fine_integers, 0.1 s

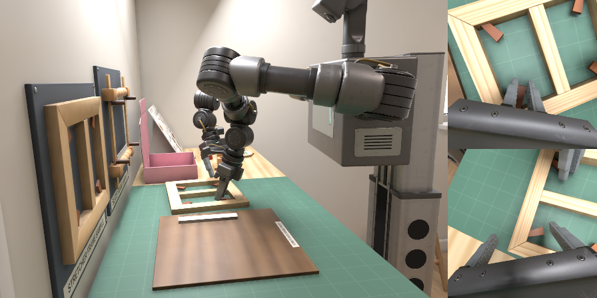R 429 -239 55, -31 35 -88, 74 67 0, 104. L 444 -59 19, 32 -12 -94, -35 -94 0, 18. Base. Camera 434 1032 388, -1 -98 -19, -100 1 -3
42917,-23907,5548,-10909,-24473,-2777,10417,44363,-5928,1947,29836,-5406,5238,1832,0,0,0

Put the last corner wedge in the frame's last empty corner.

42913,-23915,5559,-10911,-24473,-2780,10417,43670,-5669,1932,29847,-5403,5224,0,0,0,1
